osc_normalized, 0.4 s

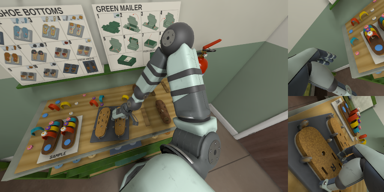R 417 -124 914, 16 -8 -98, 56 83 2, 40, tips 12 3 105, 13 73 105, 6 38 53, -8 37 47. L 448 358 1106, 0 0 -100, -100 0 0, 81, tips 13 10 103, 18 -89 104, 3 -89 105, -11 -90 102. Base. Head -41 49. Camera 111 -51 1454, 49 -43 -76, -66 -75 0

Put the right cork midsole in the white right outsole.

[0.008, 0.012, 0.041, 0.000, 0.000, 0.000, -0.04, -0.017, -0.138, 0.006, -0.011, 0.135, 0.013, 0.000, 0.000, 0.000, 0.000, 0.000, 0.000, 0.003, -0.001, -0.001, 0.000, 0.000, 0.000, -1.00, 0.000, 0.000, 0.000, 0.000, 0.000, 0.000, 0.000, 0.000, 0.000, 0.000, 0.000, 0.000, 0.000, 0.000, 0.000, 0.000, 0.000]
